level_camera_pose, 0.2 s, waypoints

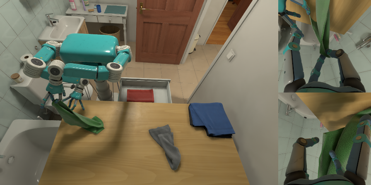R -460 893 465, -38 50 -78, 63 -48 -61, 42, tips 0 -28 123, 96 0 109, 0 27 123, -94 0 110. L -464 692 405, -33 87 -37, 89 16 -43, 0, tips 0 11 123, 75 0 122, 0 -2 124, -75 0 122. Base. Camera 1881, 4 82 57, 100 -4 0
R385723366462550422563452439042t500500500i500500500m500500500r500500500 L384673351467587463589516457000t500500500i500500500m500500500r500500500 B500500500

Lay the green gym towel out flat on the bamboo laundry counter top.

R383726362462550422564453439042r498500498 Lt500473479m500537463r499500500
